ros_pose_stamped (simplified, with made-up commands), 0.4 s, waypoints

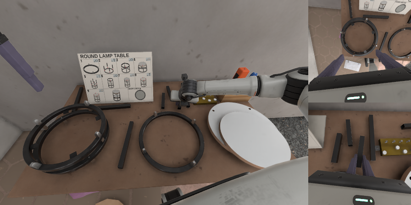R 564 -310 643, 46 -19 -87, -40 -92 -1, 19. L 466 271 974, 0 0 -100, 0 -100 0, 128. Base. Head -17 47. Camera 147 -23 1166, 65 -20 -73, -29 -96 0
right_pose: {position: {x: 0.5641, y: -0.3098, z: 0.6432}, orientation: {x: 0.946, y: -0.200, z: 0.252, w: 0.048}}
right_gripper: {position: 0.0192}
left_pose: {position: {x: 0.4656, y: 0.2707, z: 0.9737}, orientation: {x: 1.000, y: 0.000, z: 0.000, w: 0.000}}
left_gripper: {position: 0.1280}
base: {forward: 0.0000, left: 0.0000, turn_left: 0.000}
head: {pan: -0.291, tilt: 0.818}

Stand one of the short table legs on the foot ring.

right_pose: {position: {x: 0.4902, y: -0.2895, z: 0.7013}, orientation: {x: 0.938, y: -0.304, z: 0.139, w: -0.092}}
right_gripper: {position: 0.0001}
left_pose: {position: {x: 0.4654, y: 0.2707, z: 0.9739}, orientation: {x: 1.000, y: 0.000, z: 0.000, w: 0.000}}
base: {forward: -0.0003, left: 0.0000, turn_left: 0.000}
